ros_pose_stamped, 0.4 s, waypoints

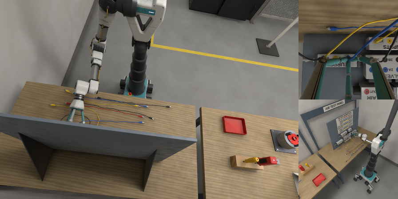R 686 -333 922, 97 1 -26, 12 87 49, 1, tips 0 -8 199, 8 5 195, -3 2 194. Base. Camera 911 23 1964, -45 7 -89, -10 99 13
pose: {position: {x: 0.6857, y: -0.3328, z: 0.9220}, orientation: {x: 0.204, y: 0.766, z: 0.160, w: 0.588}}
gripper: {position: 0.0014}
thumb: {thumb_x: 0.0000, thumb_y: -0.0085, thumb_z: 0.1989}
index: {index_x: 0.0078, index_y: 0.0046, index_z: 0.1949}
middle: {middle_x: -0.0029, middle_y: 0.0024, middle_z: 0.1942}
base: {forward: 0.0000, left: 0.0000, turn_left: 0.000}

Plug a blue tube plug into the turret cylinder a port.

pose: {position: {x: 0.6986, y: -0.3294, z: 0.9256}, orientation: {x: 0.201, y: 0.763, z: 0.164, w: 0.592}}
gripper: {position: 0.0085}
thumb: {thumb_x: 0.0000, thumb_y: 0.0051, thumb_z: 0.1951}
index: {index_x: -0.0114, index_y: -0.0023, index_z: 0.1883}
middle: {middle_x: 0.0125, middle_y: -0.0090, middle_z: 0.1861}
